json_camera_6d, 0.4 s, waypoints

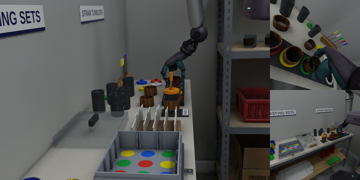R 180 -48 1438, 9 92 38, -96 -2 27, 52, tips 15 12 124, 25 79 125, 5 79 125, -10 43 56, -22 42 51. Base. Camera 385, -5 -97 -25
{"arm": {"position": [0.180, -0.048, 1.438], "rotation": [-0.253, 0.389, -0.886, -0.963, -0.017, 0.268], "gripper": 0.052, "thumb": [0.015, 0.012, 0.124], "index": [0.025, 0.079, 0.125], "middle": [0.005, 0.079, 0.125], "ring": [-0.010, 0.043, 0.056], "little": [-0.022, 0.042, 0.051]}, "base": [0.000, 0.000, 0.000]}

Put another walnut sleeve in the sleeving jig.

{"arm": {"position": [0.179, -0.038, 1.436], "rotation": [-0.254, 0.391, -0.885, -0.964, -0.024, 0.266], "gripper": 0.037, "thumb": [0.016, 0.027, 0.122], "index": [0.024, 0.071, 0.124], "middle": [0.005, 0.072, 0.124], "ring": [-0.010, 0.043, 0.056], "little": [-0.022, 0.042, 0.051]}, "base": [0.000, 0.000, 0.000]}
